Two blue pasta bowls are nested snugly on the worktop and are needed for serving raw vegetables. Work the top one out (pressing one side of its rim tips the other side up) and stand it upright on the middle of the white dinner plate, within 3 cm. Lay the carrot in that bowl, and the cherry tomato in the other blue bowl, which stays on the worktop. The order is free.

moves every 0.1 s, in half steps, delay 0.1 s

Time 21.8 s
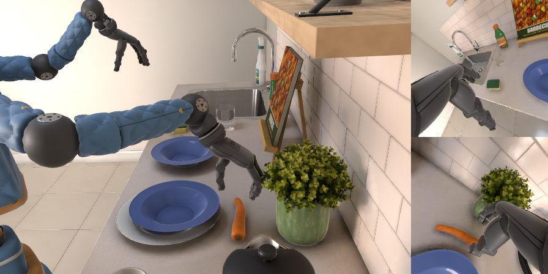C524 R516617434496600500598504482060t516509624i527585625m506584625r484585621e433561388 L433566566500600500425500433096t517513622i529394623m506393625r482393621e353563567

R501528504
R499518504
hold
hold
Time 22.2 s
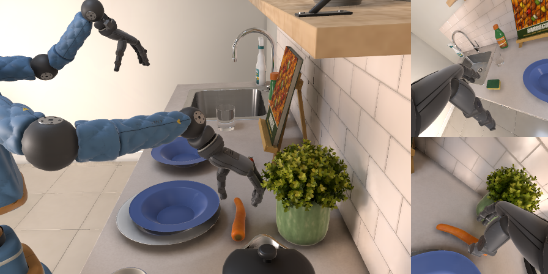C524 R517623435500600500599500486060t516509624i527585625m506584625r484585621e432563387 L433566566500600500425500433096t517513622i529394623m506393625r482393621e353563567

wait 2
R498494499
hold
R498496499
R498496499
hold
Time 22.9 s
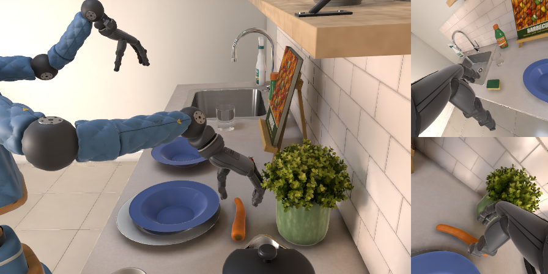C524 R517622435500600500599500485060t516509624i527585625m506584625r484585621e432562387 L433566566500600500425500433096t517513622i529394623m506393625r482393621e353563567

hold
R498518499500500506500t501504500i500495500m500495500r500495500
R498542499503500513500e514514523
R500550500503500513500i500495500m500495500r500495500
R500542500501500511500t500504500i500495500m500495500r500495500
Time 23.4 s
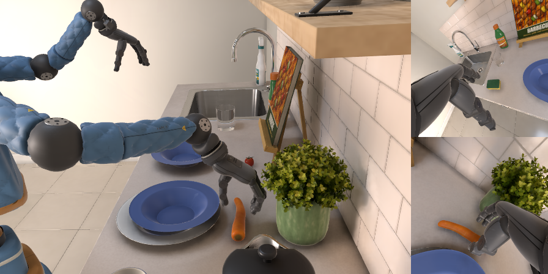C524 R518629435494600501599506485052t517512624i527581625m506580625r484581621e434564390 L433566566500600500425500433096t517513622i529394623m506393625r482393621e353563567

R496536501t500504500i500495500m500495500r500495500
R496526499i500495500m500495500r500495500
R496516499t500504500i500495500m500495500r500495500
R498508499t500504500i500495500m500495500r500495500
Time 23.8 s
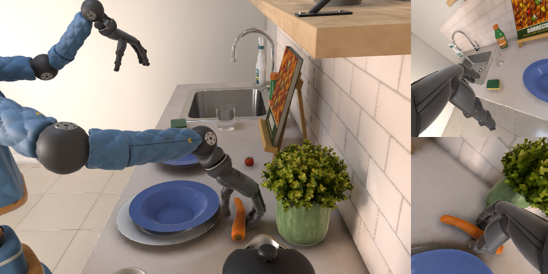C524 R518637435490599501598510485043t517516624i526575625m506574625r485575621e435567393 L433565566500600500425500433096t517513622i529394623m506393625r482393621e353563567

Rt500505500i500495500m500495500r500495500
Rt500505500i500495500m500495500r500495500
R496496501502500501500t500505500i500495500m500495500r500495500
Rt500506500i500495500m500494500r500495500
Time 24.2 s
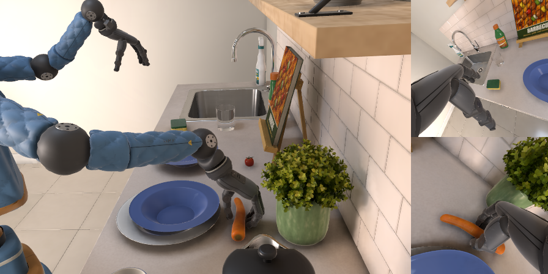C524 R518638435490599501598510485031t517521624i525569625m506568625r485569621e435568393 L433566566500600500425500433096t517513622i529394623m506393625r482393621e353563567

Rt500506500i499495500m500494500r500495500
Rt500506500i499495500m500494500r500495500
Rt500501500i499494500m500500499r500495500
Rt500506498i500498499m500498499r500496500
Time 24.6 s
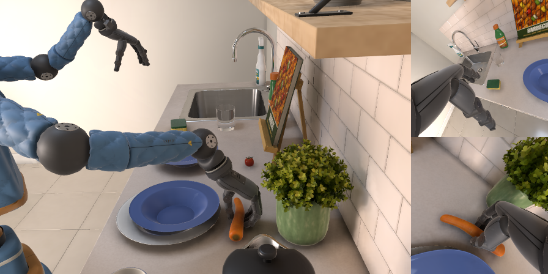C524 R518638435490599502598511486023t517524625i525563625m506563625r486563621e435568393 L433566566500600500425500433096t517513622i529394623m506393625r482393621e353563567

Rt501514496i500495498m500496498r500499500
R498488499t501522494i499492497m500494498r500498499
R496478499t501521494i499490497m500494498r500497499
R496464501
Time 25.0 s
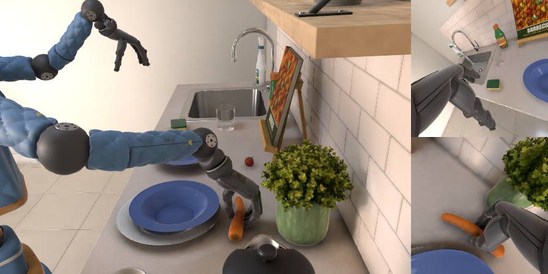C524 R518637435490599502598511485021t517526624i525563625m506563625r486563621e435567393 L433566566500600500425500433096t517513622i529394623m506393625r482393621e353563567

R498454501
R498444501
R498438501
R496442499
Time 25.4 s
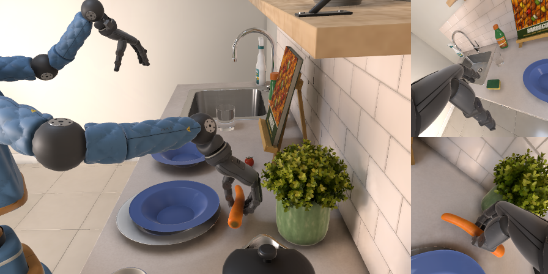C524 R518627435490599502598510486021t517526624i525563625m506563625r486563621e435565391 L433565566500600500425500433096t517513622i529394623m506393625r482393621e353563567

R496452499
R498472501
R498488501
hold
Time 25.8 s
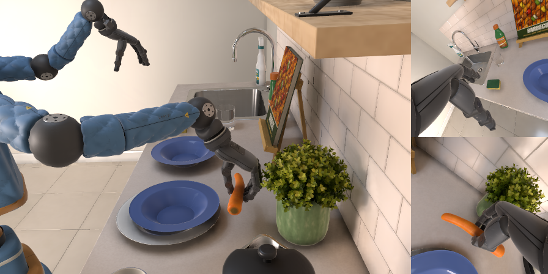C524 R518619435490599502598511486021t517526624i525563625m506563625r486563621e434562390 L433565566500600500425500433096t517513622i529394623m506393625r482393621e353563567

hold
hold
R479476502500494500500
R455456506500486500500
R426456510502476499500
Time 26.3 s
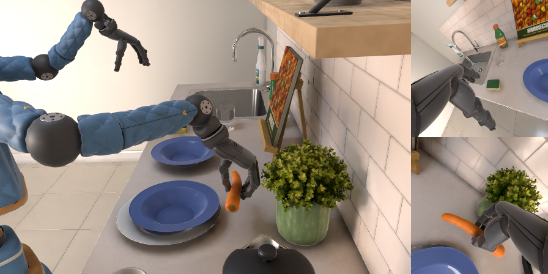C524 R515616435490599502599511489021t517526624i525563625m506563625r486563621e433561389 L433566566500600500425500433096t517513622i529394623m506393625r482393621e353563567

R406470515504468499500
R398486517506464502500
R395502518505464504500
R402522516505466504500
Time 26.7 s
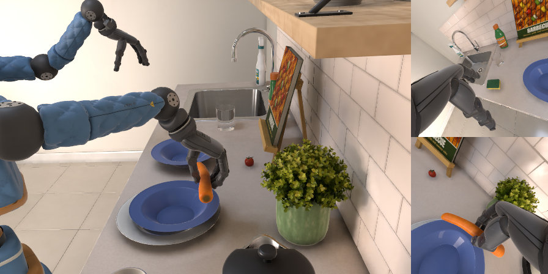C524 R495612438490599502599510513021t517526624i525563625m506563625r486563621e424552377 L433565566500600500425500433096t517513622i529394623m506393625r482393621e353563568

R415536515506468502500
R437546511503474503500
R459548507501480502500
R478542504
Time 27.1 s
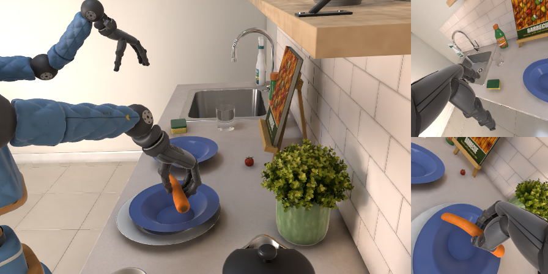C524 R479621441487599502593511535021t517526624i525563625m506563625r486563621e417545371 L433565566500600500425500433096t517513622i529394623m506393625r482393621e353563567

R487532501
R494514500
R496502501
hold
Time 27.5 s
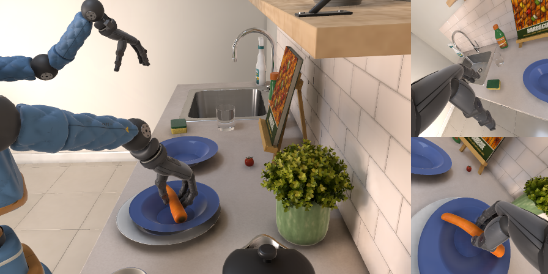C524 R477627441487599502592511537021t517526624i525563625m506563625r486563621e418546371 L433565566500600500425500433096t517513622i529394623m506393625r482393621e353563567

hold
R495500505507500504500
R490502512515500506500
R493504510515500506500t501519495m500493497r500496498
R494504507511500505500
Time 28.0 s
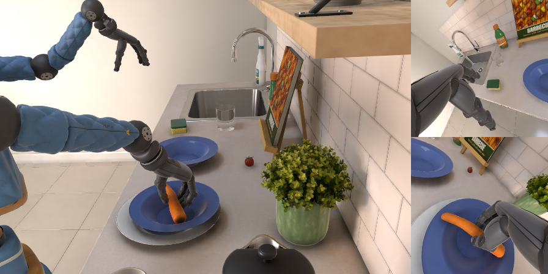C524 R476628443484598508592512538021t517526624i525563625m506563625r486563621e418546371 L433566566500600500425500433096t517513622i529394623m506393625r482393621e353563567

R495500503507500504500
hold
R498496499
hold
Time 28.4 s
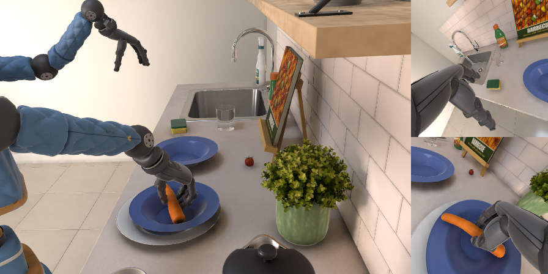C524 R475629443481597513591513539021t517526624i525563625m506563624r486562621e418546371 L433566566500600500425500433096t517513622i529394623m506393625r482393621e353563567

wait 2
R496494501t500510498i500495499m500497499r500499500
R496490501t500501500i500499500m500499500r500499500
R498482499t500499500i500501500m500501500r500501500
R499470502t500499500i500502500m500502500r500502500
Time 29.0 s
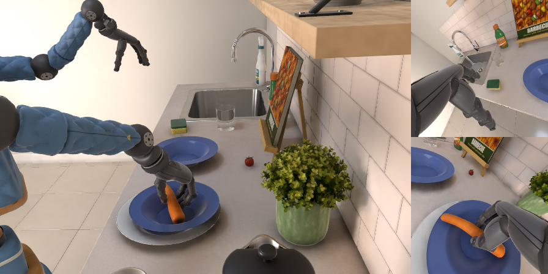C524 R475628444481597513591512539023t517524624i525563625m506563625r486563621e418546371 L433566566500600500425500433096t517513622i529394623m506393625r482393621e353563567

R508448515499496498500t500499500i500503500m500503500r500503500
R519432528495492496500t500498500i500503500m500503500r500503500
R526436541490482493500t500493500i501509500m500509500r499510500
R534446549484474489500t500489500i501514500m500514500r499511500 L498498501
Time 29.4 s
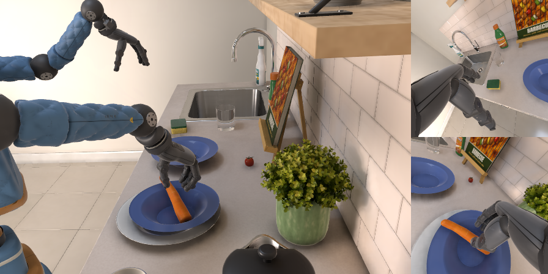C524 R479616448483598510590512543028t517522624i525567625m506566625r486566621e418546372 L433565566500600500425500433096t517513622i529394623m506393625r482393621e353563567

R539458555483470487500t500485500i502517500m500516500r499516500
R542466558485470485500t500490500m500513500r499513500
R543472560485470485500r499509500e550542558
R543476560486470484500
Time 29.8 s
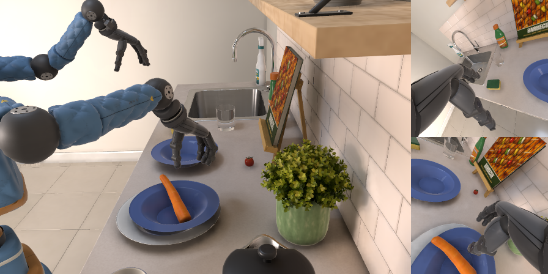C524 R488608460492600495579509561059t517508624i527584625m506584625r484583621e428555380 L433566567500600500425500433096t517513622i529394623m506393625r482393621e353563567

R543480562486470482500r500502500
R543488562486470482500
R545490561488470482500
R545492561491470481500
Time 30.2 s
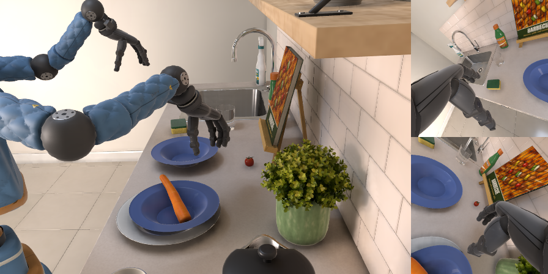C524 R499605473507599484564507577062t517508624i527585625m506586625r484586621e437562395 L433566567500600500425500433096t517513622i529394623m506393625r482393621e353563567

R543496560491470479500
R543502560491470479500
R543504560493470479500
R543508560494470477500
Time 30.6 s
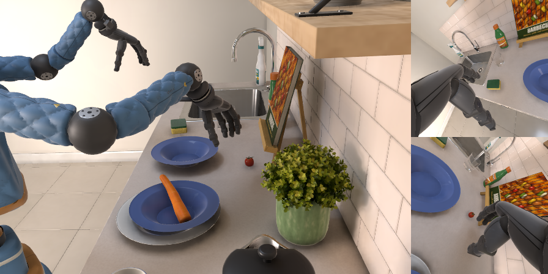C524 R511605487526595482545505589062t517508624i527585625m506586625r484586621e443566410 L433565567500600500425500433096t517513622i529394623m506393625r482393621e353563567

R543512560496470476500
R544518558496472476500
R541524553498472477500
R538530550498472479500
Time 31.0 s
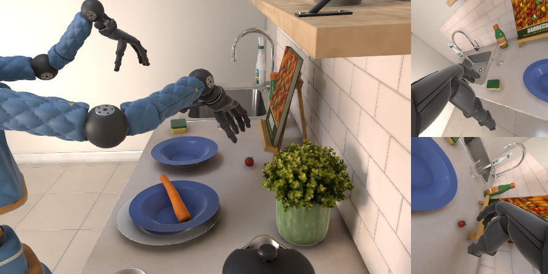C524 R522609501545588487524502597062t517508624i527585625m506586625r484586621e445569424 L433565567500600500425500433096t517513622i529394623m506393625r482393621e353563567

R530534540499474481500
R522536531500480484500
R515536519501488488500
R507532512
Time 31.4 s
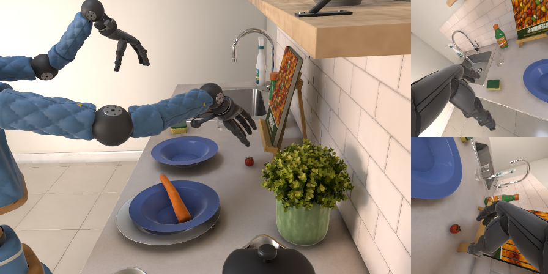C524 R530619510558581496506500600062t517508624i527585625m506586625r484586621e445574437 L433566567500600500425500433096t517513622i529394623m506393625r482393621e353563567

R500518506
hold
hold
hold
hold
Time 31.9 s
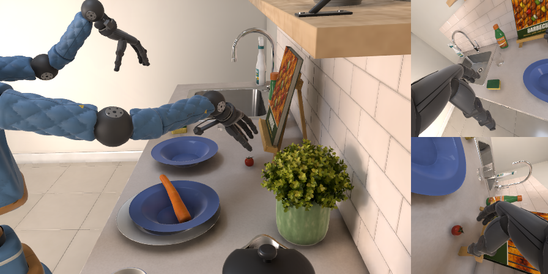C524 R530621511559581496506500600062t517508624i527585625m506586625r484586621e444575439 L433565566500600500425500433096t517513622i529394623m506393625r482393621e353563567

R494520498t500503500i500496500m500495500r500495500
R494544498500498500500
R494550498i500496500m500495500r500495500e494516521
R494544498t500503500i500495500m500495500r500495500e494514521
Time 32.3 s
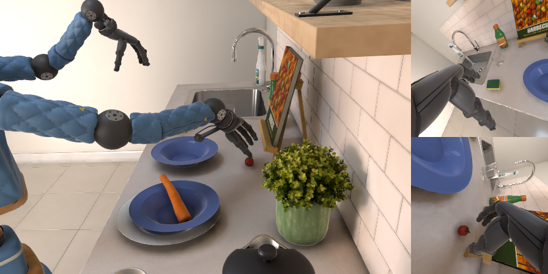C524 R530628511558581497505500600056t517510624i527582625m506582625r484582621e443578440 L433566567500600500425500433096t517513622i529394623m506393625r482393621e353563567

R494536498i500495500m500495500r500495500e493514523
R494528500i500495500m500495500r500495500
R496516501t500503500i499494500m500495500r500495500
R494508498t500504500i499494500m500495500r500495500
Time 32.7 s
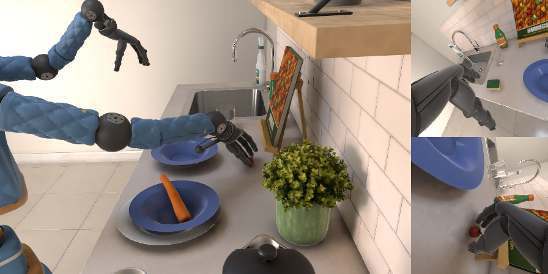C524 R530637511558581497505500600048t517512624i526576625m506576625r485576621e442581443 L433565566500600500425500433096t517513622i529394623m506393625r482393621e353563567

Ri499494500m500495500r500495500
Rt500505500i499494500m500495500r500495500
Rt500505500i499494500m500495500r500495500
Rt500506500i499494500m500495500r500495500
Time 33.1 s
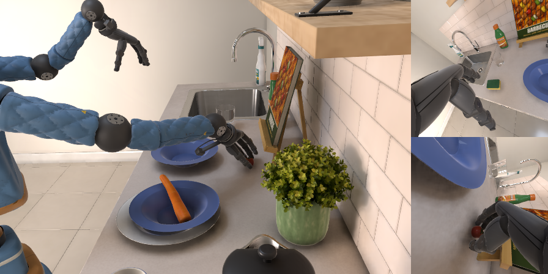C524 R530638510558581497505500600034t517518624i525568625m506569625r485569621e442581444 L433565566500600500425500433096t517513622i529394623m506393625r482393621e353563567

Rt500506500i499493500m500495500r500494500
Rt500507500i499493500m500494500r500494500
Rt499507500i499493500m500494500r501494500
Rt500502499i500498499m500494500r501494500
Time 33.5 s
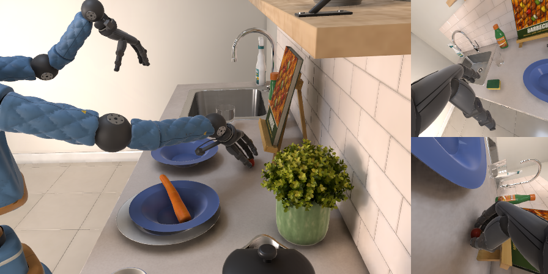C524 R530638510558581497505500600023t517523625i525562626m506563625r486562621e442581444 L433566567500600500425500433096t517513622i529394623m506393625r482393621e353563567

Rt500506498i500495498m500499499r501493500
Rt501510498i500494498m500499499
R492494500i500495499
Rm500498499
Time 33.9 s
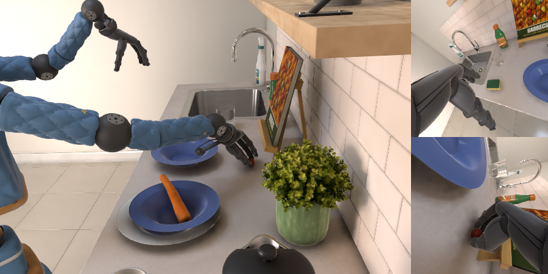C524 R530638510558581497505500600022t516524624i525561625m506562625r487556621e442581444 L433566567500600500425500433096t517513622i529394623m506393625r482393621e353563567

hold
Ri499494498
R496492499
R496484499
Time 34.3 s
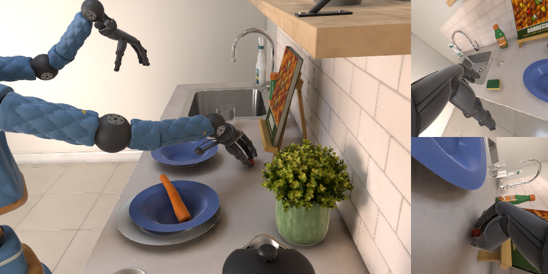C524 R530638510558581497505500600021t517524624i525561625m506563625r487555621e442581443 L433566567500600500425500433096t517513622i529394623m506393625r482393621e353563567

R494470498
R494458498
R494448498
R494440500
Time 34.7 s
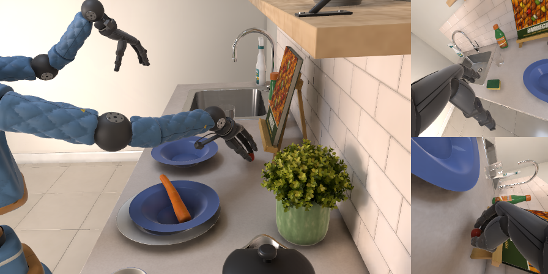C524 R530631510559581497505500600021t517524624i525561625m506562625r487555621e443579441 L433565566500600500425500433096t517513622i529394623m506393625r482393621e353563567

R496438499
R496446499
R496462501
R496482501
